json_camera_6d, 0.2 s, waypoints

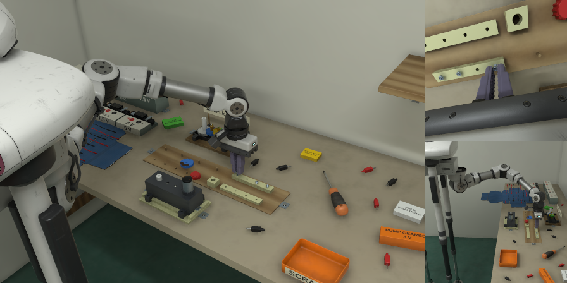R 75 81 1431, 6 84 54, -80 -28 53, 8. Camera 892, -6 -84 -55
{"arm": {"position": [0.075, 0.081, 1.431], "rotation": [-0.596, 0.464, -0.655, -0.800, -0.283, 0.528], "gripper": 0.008}}

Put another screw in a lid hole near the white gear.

{"arm": {"position": [0.065, 0.070, 1.424], "rotation": [-0.596, 0.463, -0.656, -0.800, -0.283, 0.528], "gripper": 0.000}}
